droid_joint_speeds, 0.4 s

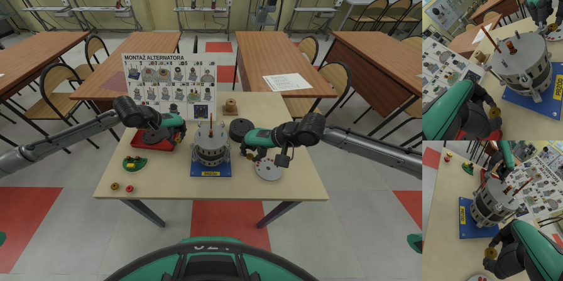R joints 46 67 -62 125 64 -49 2, 394 -136 914, 1 0 -100, 60 80 0, 10, tips 16 29 124, 15 63 126, 7 45 64, -10 43 57, -22 42 51. L joints 51 56 -62 115 57 -55 16, 462 121 924, 0 -1 -100, -76 64 0, 9, tips 15 -29 124, 15 -62 125, 6 -45 63, -10 -43 56, -22 -41 51. Torso joints 315. Base. Head 0 48. Camera 103 0 1365, 63 0 -78, 0 -100 0

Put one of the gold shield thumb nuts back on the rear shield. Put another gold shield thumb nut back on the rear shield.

[0.34, -0.09, 0.19, -0.07, 0.82, -0.45, -0.79, 1.00, 0.001, 0.014, -0.006, 0.003, -0.014, -0.008, 0.000, 0.000, -0.003, 0.000, -0.001, -0.002, 0.000, 0.000, 0.000, 0.37, -0.22, 0.09, 0.15, -0.15, -0.65, 0.75, 1.00, 0.000, 0.000, 0.000, 0.000, 0.000, 0.000, 0.000, 0.000, 0.000, 0.000, 0.000, 0.000, 0.000, 0.000, 0.000, 0.000, 0.000, 0.000, 0.000, 0.00, 0.00]
